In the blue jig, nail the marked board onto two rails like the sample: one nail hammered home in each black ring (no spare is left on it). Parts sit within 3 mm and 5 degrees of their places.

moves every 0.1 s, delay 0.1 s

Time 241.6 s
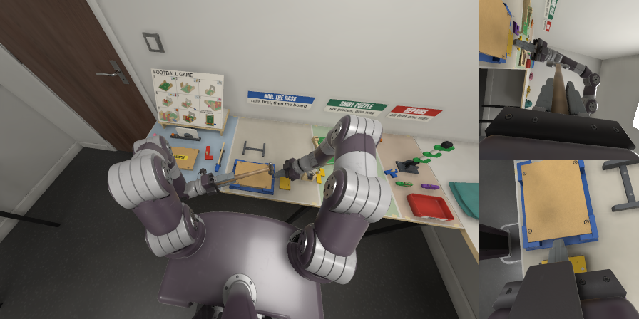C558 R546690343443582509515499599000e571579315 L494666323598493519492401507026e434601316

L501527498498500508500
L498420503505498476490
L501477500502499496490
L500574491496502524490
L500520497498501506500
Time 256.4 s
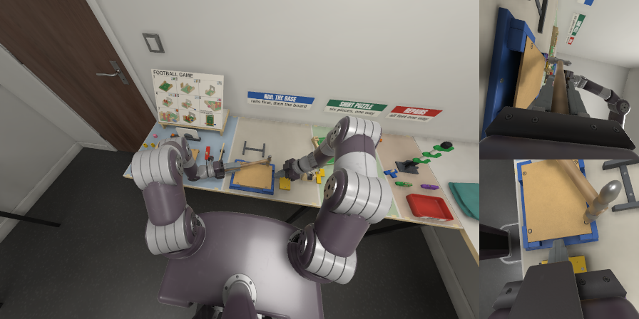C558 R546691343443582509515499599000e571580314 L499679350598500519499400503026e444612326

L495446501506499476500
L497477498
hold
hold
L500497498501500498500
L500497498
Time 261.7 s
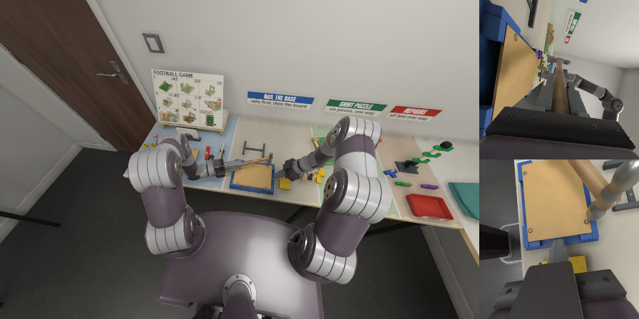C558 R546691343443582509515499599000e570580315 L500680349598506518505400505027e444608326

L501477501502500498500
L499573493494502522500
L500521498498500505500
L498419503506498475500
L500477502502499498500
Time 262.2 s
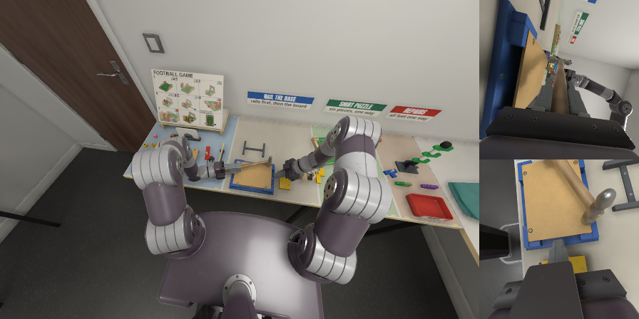C558 R546691343443582509515500599000e571579314 L500672349598499520499400504026e445602324

L499574492495502523500
L500518498498500504500
L498419504506498475490
L501477501501499496490
L499575493494501525490
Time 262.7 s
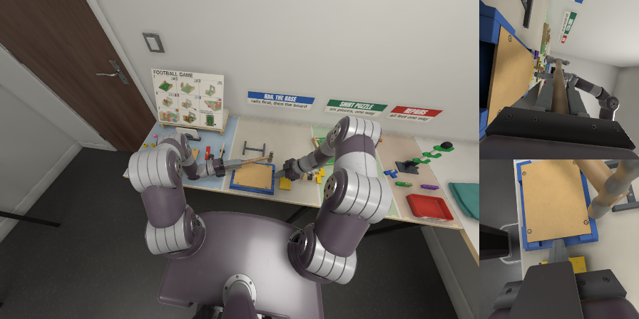C558 R546691343443582509515500599000e571580314 L500663350598490520489401501026e445603324

L500518498498500506500
L497407503507498472500
L496399502508499474500e504458488
L497453495
L499488497501501495500
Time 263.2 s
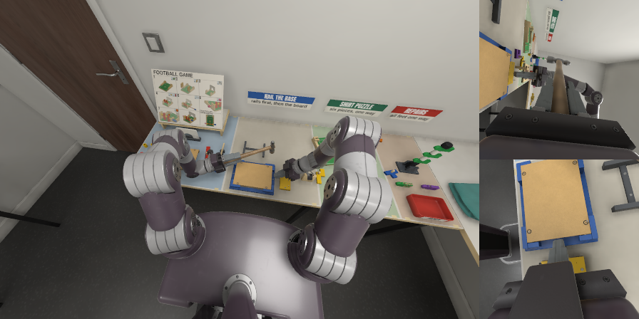C558 R545690343443582509515499599000e570579314 L499653350596482519481402499026e445598322

hold
hold
hold
L500497502500499498500
L502510505499499502500
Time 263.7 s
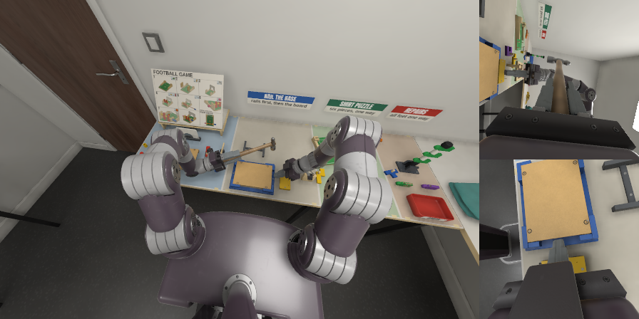C558 R546690343443582509515499599000e571579314 L499652350596480519480402500026e445597322

L506575502494500522500
L502619496491501536500
L500528497498500508500
L498420502506498475500
L501475500502500497500
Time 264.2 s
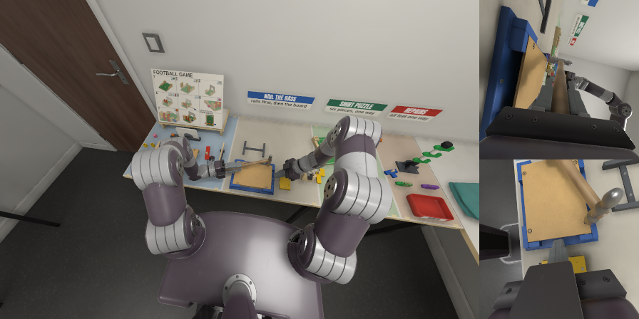C558 R546690343443582509515500599000e571579313 L501671350598499520498400505026e446601323

L499575493495502523500
L500520499498500505500
L498419504506498475500
L501476500502500497500
L499573492495502522500
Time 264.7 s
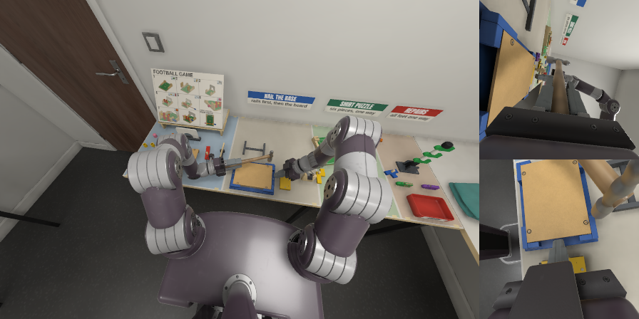C558 R546690343443582509515500599000e571579314 L500662351597491521491400502026e445602323

L500517498499500504500
L498419504506498475500
L501475503502499497500
L499574492495502523500
L500520496498501505500
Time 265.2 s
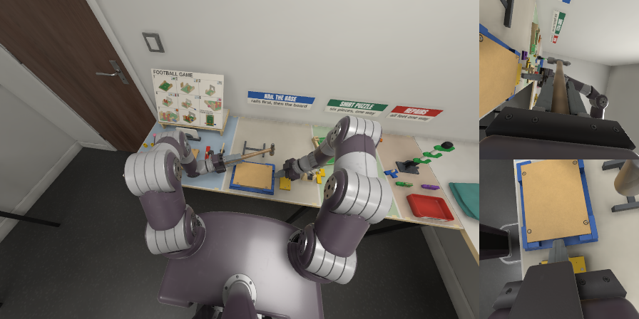C558 R545690343443582509515499599000e570579315 L501673351598502519501400505026e445607326

L498419504506498475500
L501477503502499497500
L499575492495502523500
L500520496498501505500
L498417504506498475500
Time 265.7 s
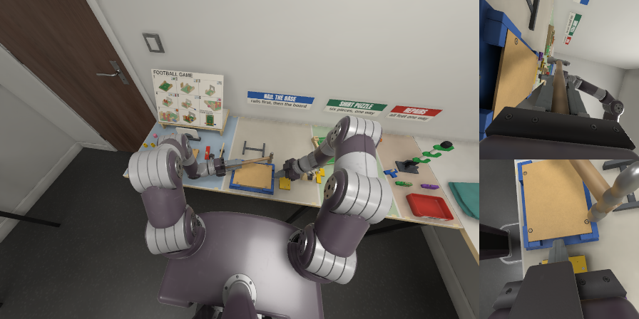C558 R546690343443582509515499599000e570579315 L500681350598506518505400505027e445608326

L500475502502499497500
L499572492495502522500
L500520498498500505500
L498418504506498475500
L501473500502500496500
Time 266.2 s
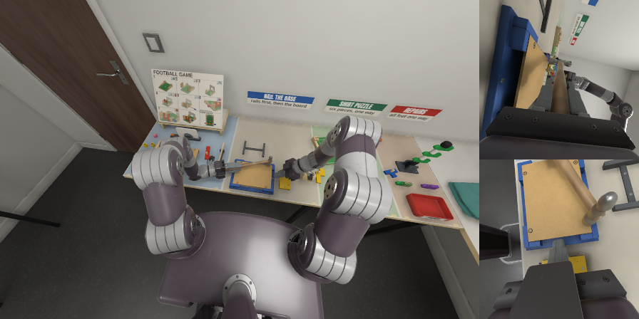C558 R546690343443582509515500599000e571579314 L501672351598500521499400505026e446602323

L500573491495502522500
L500520497498500505500
L498419503505498475500
L501475500501500496500
L499573492495502522500
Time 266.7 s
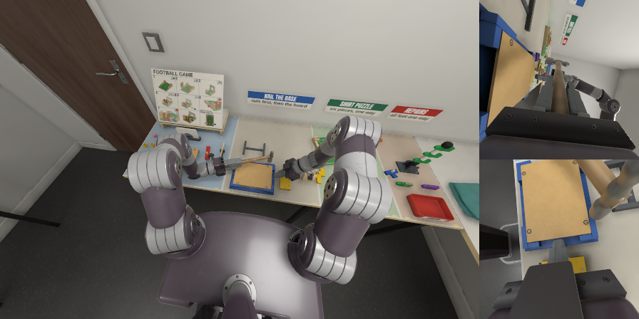C558 R546690343443582509515500599000e571579314 L500662351597491521491400502026e445602324

L500519498499500505500
L497406503507498471500
L496399503507498472500
L497455497
L498489497501501495500
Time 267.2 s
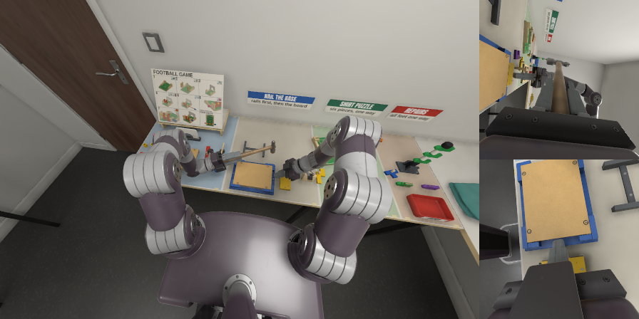C558 R545690343443582509515499599000e570579314 L499653351596481521481402500026e445597323

hold
hold
hold
L500499501499500498500
L501515505497500502500
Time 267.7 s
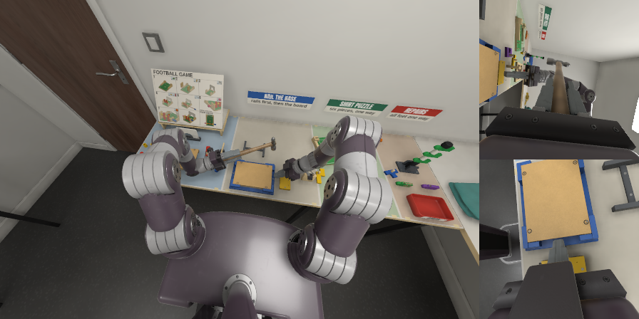C558 R546690343443582509515499599000e571579314 L499652351596480520479402500026e445598323

L504578501493501522500
L502621494491502536500
L500526497498500507500
L498420502506498475500
L501477502502499498500
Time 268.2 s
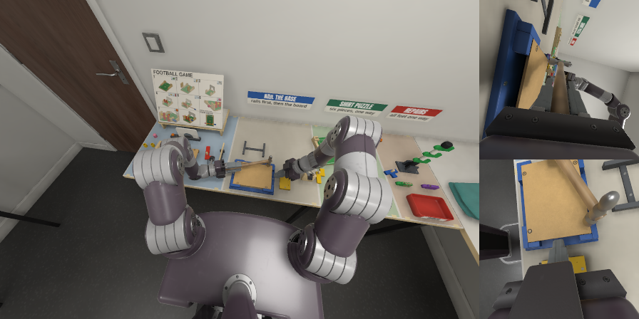C558 R546690343443582509515500599000e571579313 L500673351598499520497400507026e445603324

L500575493495502523500
L500521499498500505500
L497421505506498476500
L501476501502500498500
L500574490495503523500
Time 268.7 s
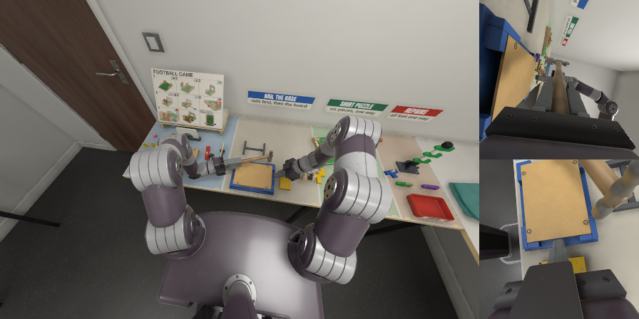C558 R546690343443582509515500599000e571579314 L500664353597491521490401504026e445604324

L500520497498500505500
L497419505505497475490
L501476501501499496490
L500574491495502525490
L500519496499501506500
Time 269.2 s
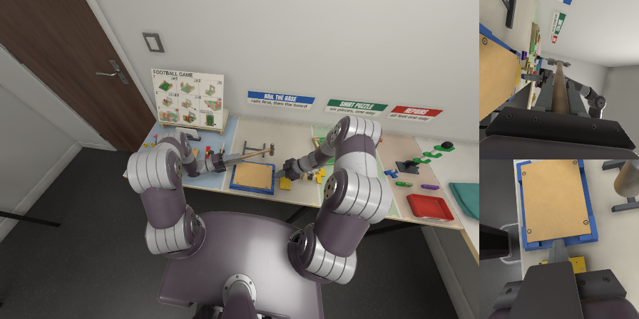C558 R545690343443582509515499599000e570579314 L500675352598502519500400508026e445609326

L497419505506498476500
L501475503501499497500
L500575491495502523500
L500517497499500504500
L498419504505498475490
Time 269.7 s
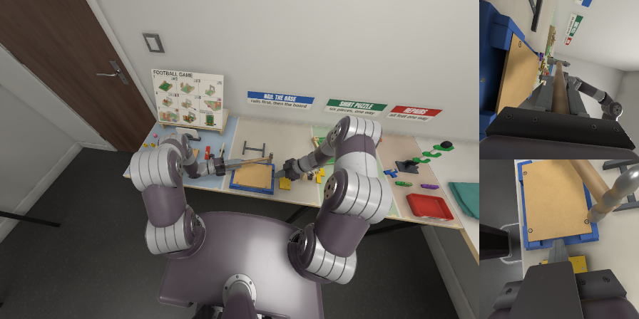C558 R546690343443582509515499599000e570579315 L500682352598509518508401508029e445609326

L501477501501499496490
L500575490495502525490
L500519495498501506500
L498418504505498475500
L501475503501499497500
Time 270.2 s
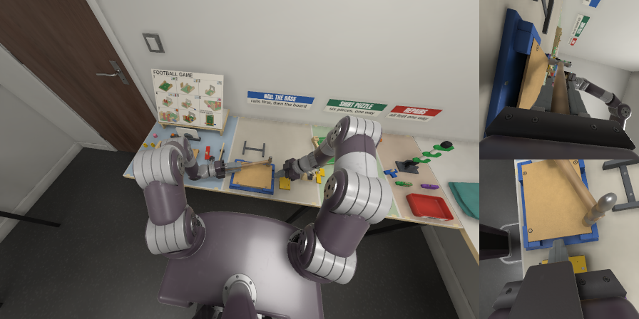C558 R546690343443582509515500599000e571579314 L501673351598500520498400507026e445603324

L499574492495502523500
L500519497499500505500
L498419503505498475500
L501475502501499497500
L499572492495502522500
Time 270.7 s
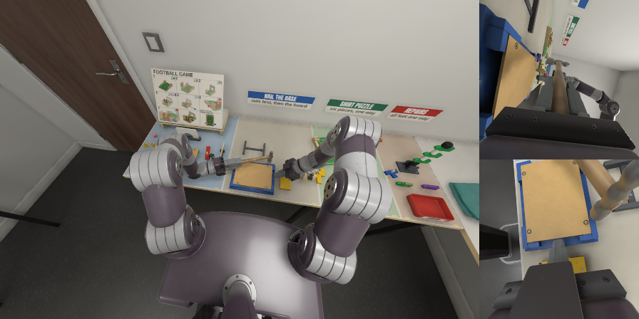C558 R546690343443582509515500599000e571579314 L500664352598492520491401505026e445604325

L500518498499500504500
L496407504506498471500
L496398504506498473500e503459489
L497455497
L498489499501500495500
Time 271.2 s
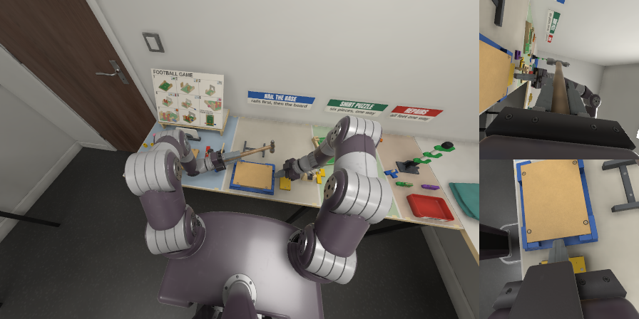C558 R546690343443582509515499599000e570579314 L499655353596481521480402503026e445599323

hold
hold
L500497498
L501498497501500499500
L500499499
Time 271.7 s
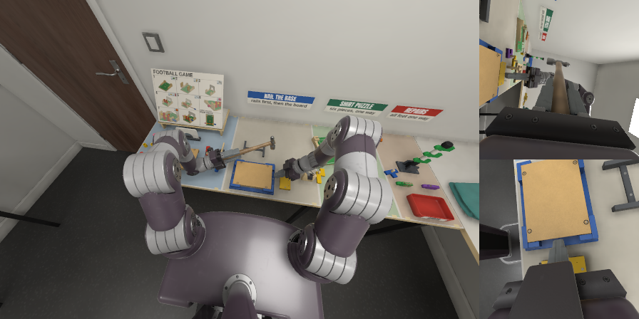C558 R546690343443582509515499599000e571579314 L499654353596480521479402503026e445599323

L501513500500501503500
L505575497495502522500
L502619493492502536500
L500527497498500507500
L498421503506498475500
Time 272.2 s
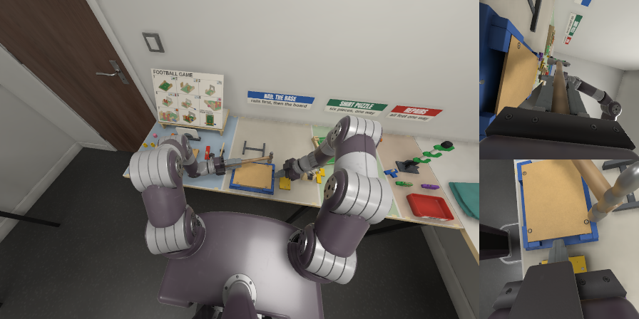C558 R546690343443582509515499599000e571579314 L500682352598506518505400508027e445611325

L501477500502500498500
L500577490495503524500
L500520499498500505500
L497419507505497475490
L501477500501499496490
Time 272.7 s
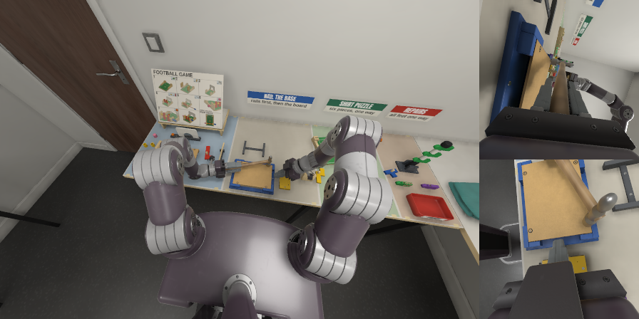C558 R546690343443582509515500599000e571579314 L500673352598498519496400507026e445605324

L500575491495502525490
L501521496499501507500
L497420505506498476500
L500476502501499497500
L499572492495502522500
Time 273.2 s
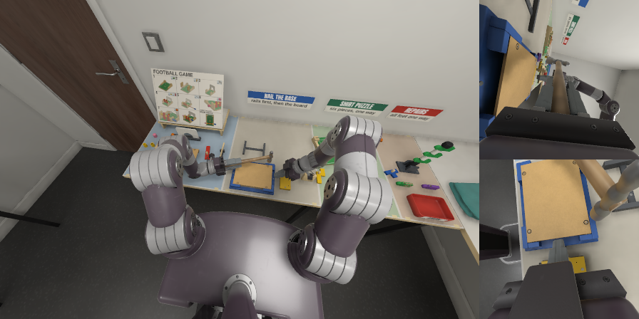C558 R546690343443582509515500599000e571579314 L500664353598492520491401504026e445605324

L500519498499500505500
L498421504505498476500
L501475502501499497500
L499571492496502522500
L500519498499500505500
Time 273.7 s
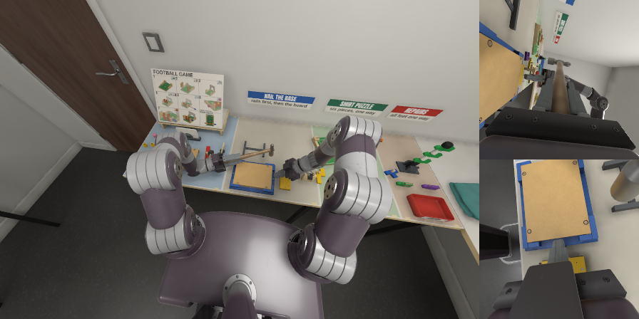C558 R545690343443582509515499599000e570579314 L500675352598502518501400507026e445609326

L498419504505498475500
L501474501501500497500
L500574490495503523500
L500520497499500505500
L497418505505497475490
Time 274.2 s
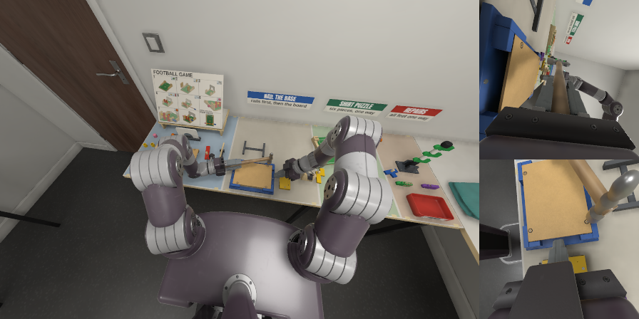C558 R546690343443582509515499599000e570579314 L500683352598508517507401508029e445610326

L501478501501499497490
L500574491495502525490
L500520497498500506500
L497418506505497475500
L501476502502499497500
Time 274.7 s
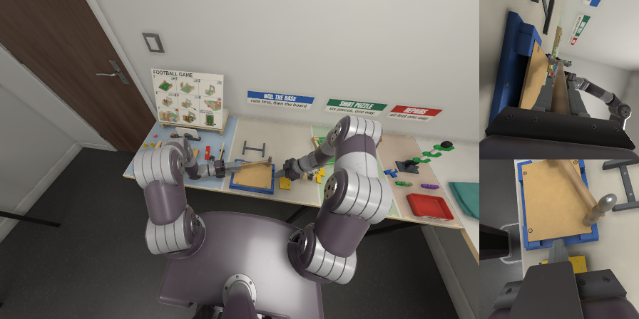C558 R546690343443582509515500599000e571579313 L500673352598499520498400507026e445604324

L500575490495503523500
L500520496498501505500
L496406505506497471500
L495397506507497473500
L497454497
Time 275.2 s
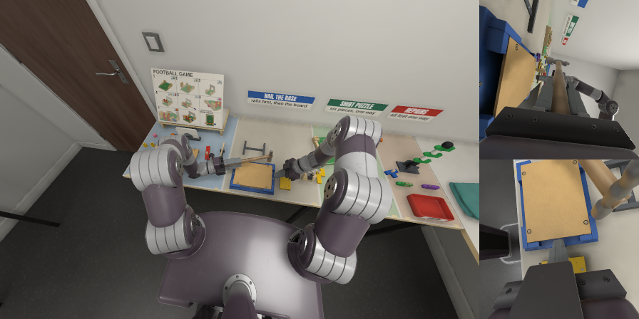C558 R546690343443582509515500599000e571579313 L500659353597486521485401503026e445600323

hold
L499497500
hold
hold
hold
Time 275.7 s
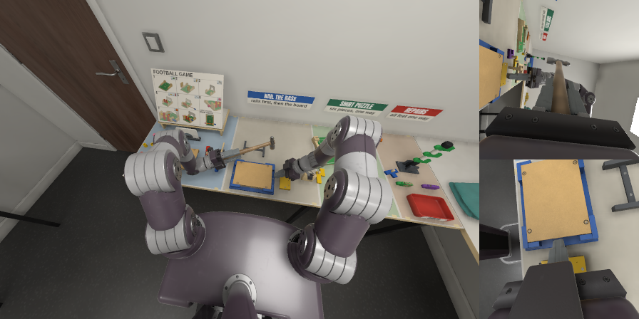C558 R546690343443582509515499599000e571579314 L499655353596480520480402502026e445600324

hold
L499499496
L500512492500501502500
L504576491496502522500
L502619491493502536500
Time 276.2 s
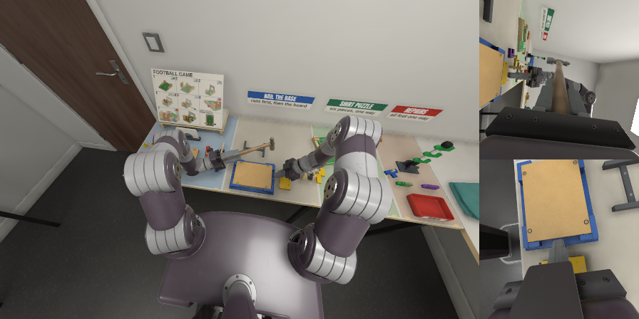C558 R546690343443582509515499599000e570579314 L499660352597486519485401503026e444604325

L500526499498499507500
L498420502505498475490
L501479500501499497490
L500577494495501526490
L500520499498500506500
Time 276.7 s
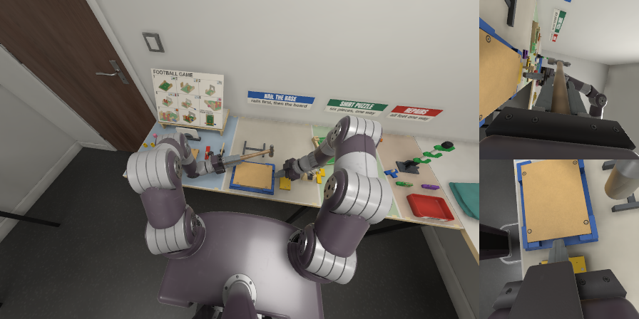C558 R545690343443582509515499599000e570579315 L500676351598502519501400506026e444610326

L497420505505498476490
L501477500501500497490
L500573492495502525490
L500521498498500507500
L498420504505498476500
